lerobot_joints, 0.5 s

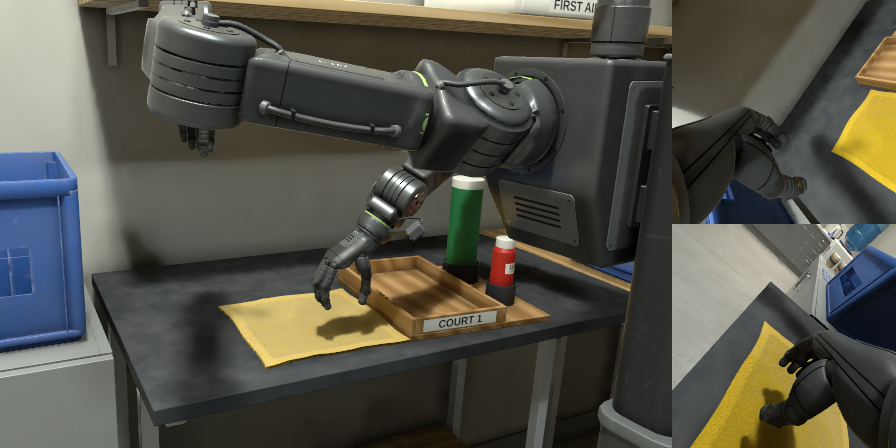R joints 89 0 -116 99 60 -32 40, 372 176 77, -1 0 -100, 22 97 -1, 50, tips 12 9 105, 18 71 105, 3 71 105, -11 71 103, -22 70 93. L joints 131 78 -119 103 103 -63 -3, 502 365 320, -2 0 -100, -90 44 1, 45, tips 13 -13 105, 18 -70 105, 3 -72 105, -10 -71 102, -23 -73 92. Torso joints 741. Base. Camera -459 749 468, 81 -53 -25, -54 -84 4
{"right_j1.pos": 89.0, "right_j2.pos": 0.3, "right_j3.pos": -116.0, "right_j4.pos": 98.6, "right_j5.pos": 59.7, "right_j6.pos": -32.2, "right_j7.pos": 40.2, "right_grip.pos": 61, "right_thumb_x.pos": 12.4, "right_thumb_y.pos": 8.7, "right_thumb_z.pos": 104.7, "right_index_x.pos": 17.8, "right_index_y.pos": 70.9, "right_index_z.pos": 105.5, "right_middle_x.pos": 2.9, "right_middle_y.pos": 70.7, "right_middle_z.pos": 105.4, "right_ring_x.pos": -10.6, "right_ring_y.pos": 70.8, "right_ring_z.pos": 102.6, "right_little_x.pos": -22.1, "right_little_y.pos": 70.2, "right_little_z.pos": 93.0, "left_j1.pos": 131.1, "left_j2.pos": 78.0, "left_j3.pos": -119.2, "left_j4.pos": 102.9, "left_j5.pos": 102.6, "left_j6.pos": -62.9, "left_j7.pos": -3.0, "left_grip.pos": 56, "left_thumb_x.pos": 12.9, "left_thumb_y.pos": -12.9, "left_thumb_z.pos": 104.9, "left_index_x.pos": 17.6, "left_index_y.pos": -69.7, "left_index_z.pos": 105.5, "left_middle_x.pos": 3.5, "left_middle_y.pos": -71.7, "left_middle_z.pos": 105.3, "left_ring_x.pos": -10.4, "left_ring_y.pos": -71.5, "left_ring_z.pos": 102.2, "left_little_x.pos": -23.0, "left_little_y.pos": -73.1, "left_little_z.pos": 91.6, "t1.pos": 741.4, "forward.pos": 0.0, "left.pos": 0.0, "turn_left.pos": 0.0}

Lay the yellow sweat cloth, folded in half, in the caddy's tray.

{"right_j1.pos": 83.3, "right_j2.pos": -3.3, "right_j3.pos": -114.5, "right_j4.pos": 92.1, "right_j5.pos": 61.0, "right_j6.pos": -32.2, "right_j7.pos": 32.3, "right_grip.pos": 63, "right_thumb_x.pos": 12.5, "right_thumb_y.pos": 8.0, "right_thumb_z.pos": 104.7, "right_index_x.pos": 17.8, "right_index_y.pos": 71.2, "right_index_z.pos": 105.5, "right_middle_x.pos": 2.9, "right_middle_y.pos": 70.9, "right_middle_z.pos": 105.4, "right_ring_x.pos": -10.7, "right_ring_y.pos": 70.6, "right_ring_z.pos": 102.6, "right_little_x.pos": -22.8, "right_little_y.pos": 72.9, "right_little_z.pos": 92.0, "left_j1.pos": 114.3, "left_j2.pos": 64.8, "left_j3.pos": -116.8, "left_j4.pos": 88.1, "left_j5.pos": 122.5, "left_j6.pos": -54.9, "left_j7.pos": -38.6, "left_grip.pos": 62, "left_thumb_x.pos": 12.2, "left_thumb_y.pos": -8.0, "left_thumb_z.pos": 104.9, "left_index_x.pos": 17.6, "left_index_y.pos": -70.4, "left_index_z.pos": 104.7, "left_middle_x.pos": 3.5, "left_middle_y.pos": -70.2, "left_middle_z.pos": 105.3, "left_ring_x.pos": -10.5, "left_ring_y.pos": -70.9, "left_ring_z.pos": 102.2, "left_little_x.pos": -23.0, "left_little_y.pos": -73.0, "left_little_z.pos": 91.3, "t1.pos": 742.3, "forward.pos": 0.0, "left.pos": 0.0, "turn_left.pos": 0.0}
